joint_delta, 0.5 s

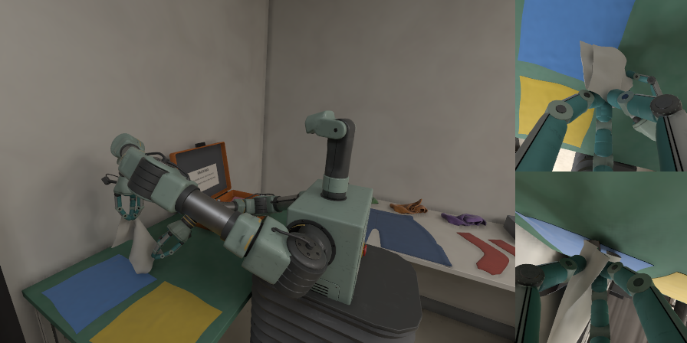R joints 65 13 -68 80 -127 57 68, 617 125 52, 33 72 -61, -91 42 0, 10, tips 0 -27 147, 6 1 149, -6 1 149. L joints 115 14 -117 47 -99 111 -51, 648 187 230, 4 5 -100, 74 -67 0, 2, tips 0 16 144, 5 0 147, -5 1 146. Torso joints 330. Base. Camera -75 623 622, 46 -84 -28, -87 -49 4

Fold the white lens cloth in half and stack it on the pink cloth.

R503499502487511499486490t500510500i494499497m507499497 L500500500500500500500513t500492496i478509485m521508486 B500500500
